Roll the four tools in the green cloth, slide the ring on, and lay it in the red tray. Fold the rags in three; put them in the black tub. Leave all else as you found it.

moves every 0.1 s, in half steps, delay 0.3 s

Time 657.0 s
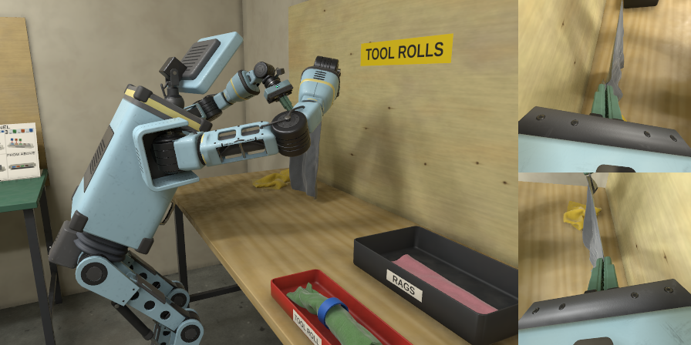C514 R550546621500574567586466537002e519547527 L530546672549574454414534462002e441546716

R545506520500502492500 L545506520507498495500
R543512519498502489500 L543512519509496496500
R536518514498502491500 L536518516507498495500
R527520510499502494500 L526522512505498495500
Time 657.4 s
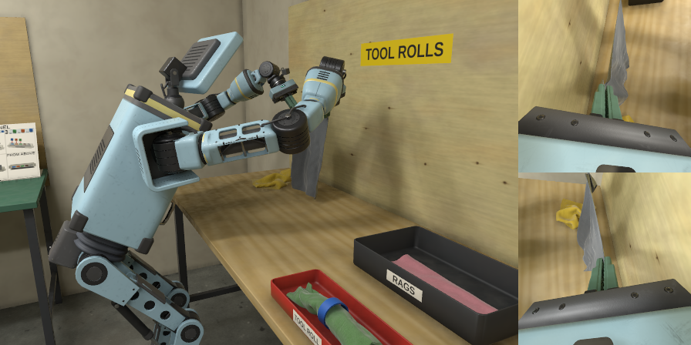C514 R560547625504574567585462537002e519546534 L539546676551574457415538464002e446545711

R509524504499502496500 L509526504504498499500
R493528496496502499500 L490526498504498503500
R478530489494502501500 L475530491503498505500
R468532485493502503500e501510467 L468532487503498507500e479510524
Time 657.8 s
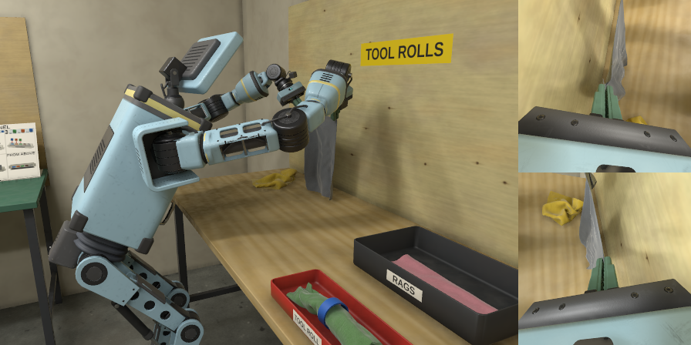C514 R566551628508574566583458536002e520548537 L545550678554575461417542464002e448547709

R461534482493504505500 L461534484502498509500
R453536478492502509500 L451534480502498511500
R444538474490502510500 L444538476499498514500
R436538472488502510500 L438538475499500516500
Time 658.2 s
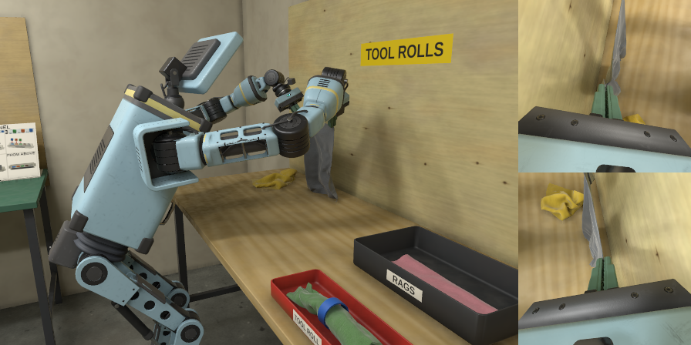C514 R560558626509577563584461536002e520550531 L540557676552577464416539463002e444549714

R433540470488502510500 L432538472501500516500
R435540470487502512500 L432538472501498516500e476506519
R437540471487502512500e494506468 L434542472501498516500e471506521
R436542472488500510500 L436542472501500515500
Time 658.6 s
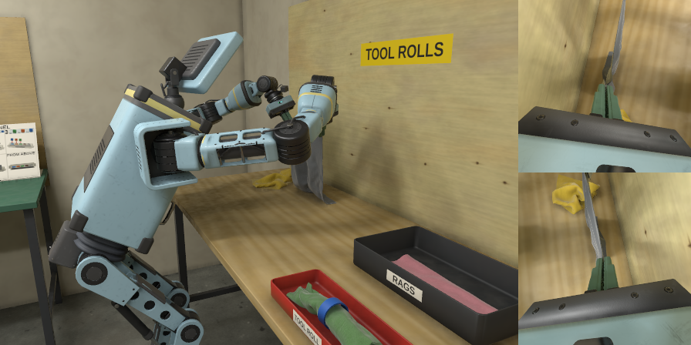C514 R548566620505582557587469537002e519554523 L528565671544582464413531462002e438553719

R438542473488500510500 L438542475503500515500
R439548471488502510500 L438544475503498517500
R440544473488502510500 L440544475501498516500
R442544474486500509500 L440544473501500516500
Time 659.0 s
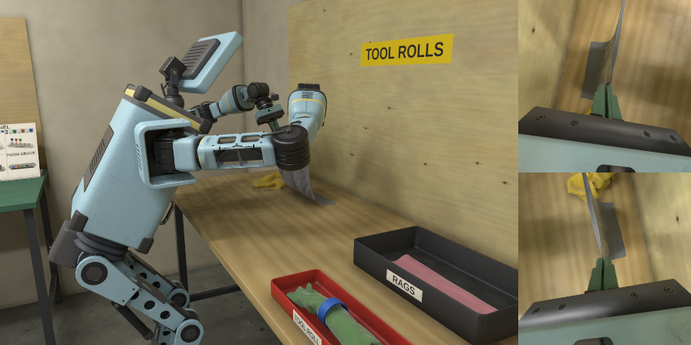C514 R534575614500587550590478539002e518557517 L514574665536587466410522461002e433555723

R442544474486500509500e497508487 L442542476503500517500
R442544474486500509500e495506485 L442542476503500517500e490506508
R444542474486500509500e497504487 L444542476503500517500
R446542475485500511500e498512491 L446540476503500517500
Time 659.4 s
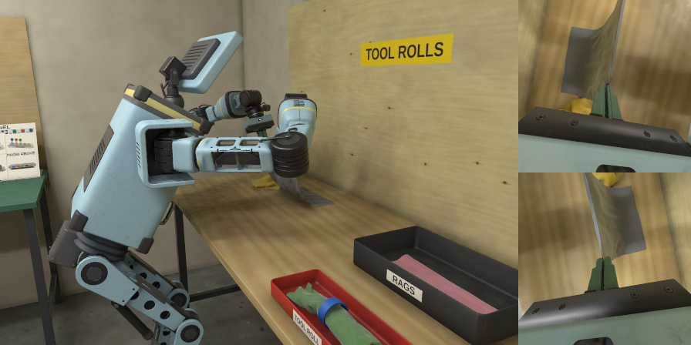C514 R521584609494591542591488539002e517560512 L501584659526591467409512461002e430558725

R450540475485500511500e499514496 L447540479501500516500
R453538478488500510500e498510498 L451536480501500516500
R455534480488500510500 L455534482501500516500
R459532481488500510500 L459532483501502515500
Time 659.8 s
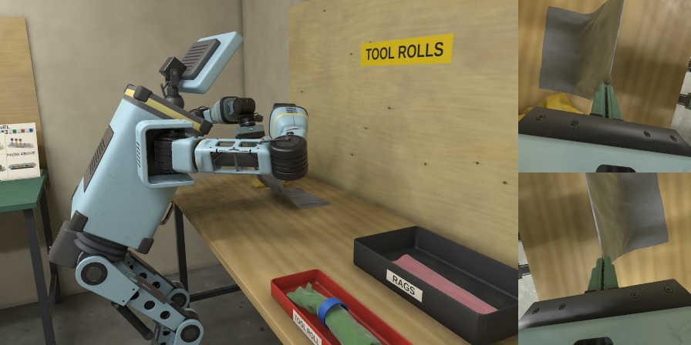C514 R508595603487594532592500539002e516562510 L487594653514594469408500460002e429560726

R463530482488500510500 L462530484501502515500
R467528483490498510500 L466526485501502515500
R472524486492498509500 L472522488500500512500
R478518489492500507500 L477518491500500510500
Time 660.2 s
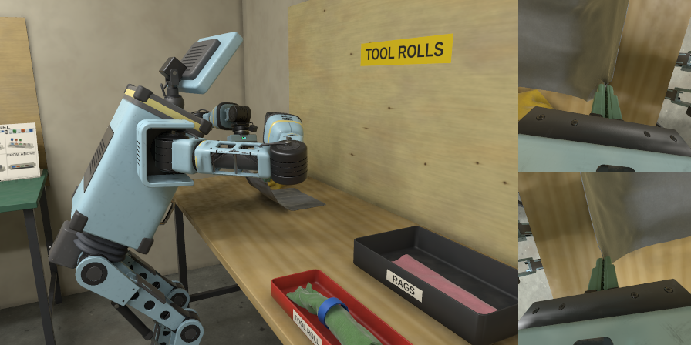C514 R499602599480595524592509539002e516564510 L478601649504595469409491461002e429563726

R485510493495500505500 L483510494498500508500
R491506494497500505500 L490506498
L496502499
hold
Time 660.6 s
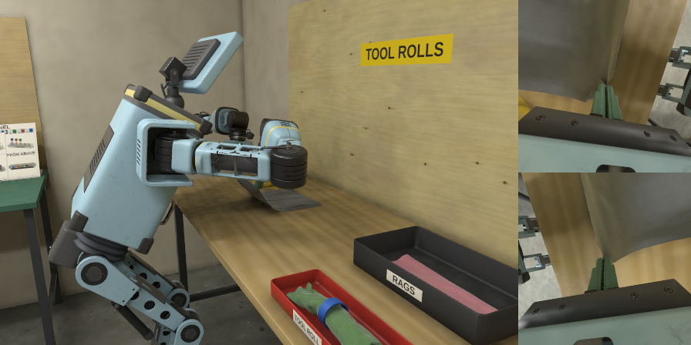C514 R494606597475595520591515539002e516566510 L474605647497595469409484461002e429565725

hold
hold
R505498503498498500500 L505496505502500502500
R511498506 L509496506
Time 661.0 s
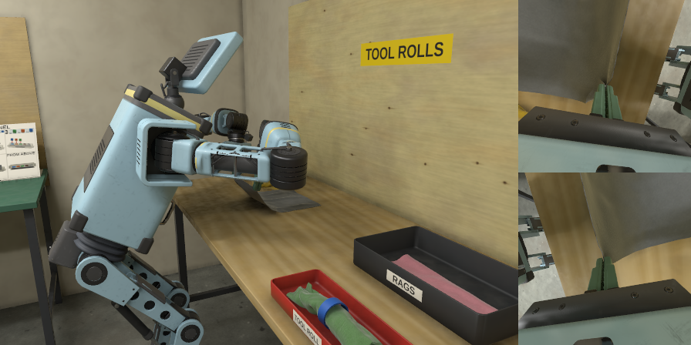C514 R493606596474594519591518539002e516567510 L473606647496595468410483461002e429566725

R516498510496498501500 L514494509501500504500
R520498510494498501500 L518494512501500504500
R524500513494498501500 L521500515503500505500
R527504516494498501500 L525506515505500505500
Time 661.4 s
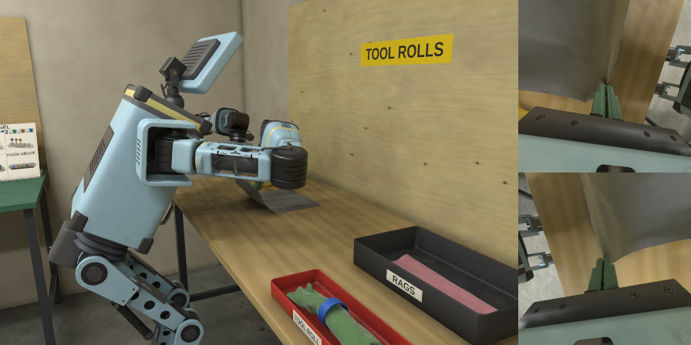C514 R495606598473595517590519539002e517567512 L474605648494595469410481460002e430565725

R533510519492498500500 L529510518505502507500
R535514519490496500500 L530514521505500507500
R534518521490496500500 L528518520507500508500e519496488
R535522519490496500500 L528520520507500508500
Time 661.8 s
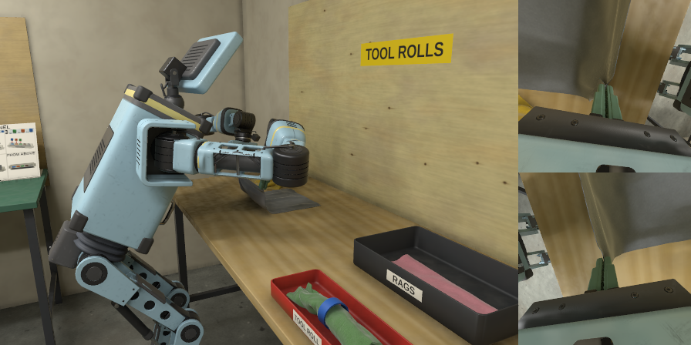C514 R500607601472595513589521540002e518567517 L479606651490595471411479460002e433565723

R535526519490496500500 L531524519507502508500
R535528519488496500500 L531528519508502510500
R535530519488496500500e505498546 L530530521508500510500
R533532519488494500500 L528532520506500509500
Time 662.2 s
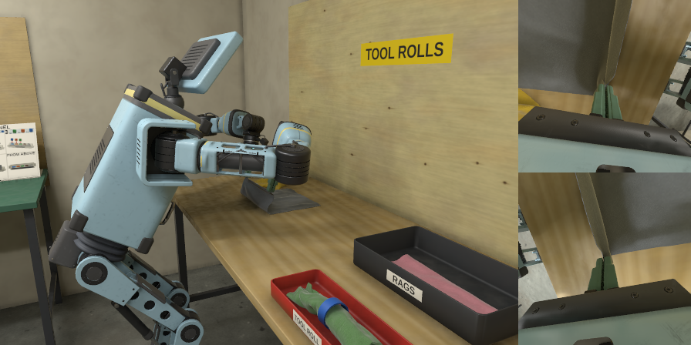C514 R507612605470595505588525541002e519568525 L485610655485596475412475459002e437566720

R531532517487494501500 L527532518506502509500
R529532516487496501500 L525532517506502509500
R526532514490496500500 L523532515506502509500
R522532511490496500500 L520532514504502509500
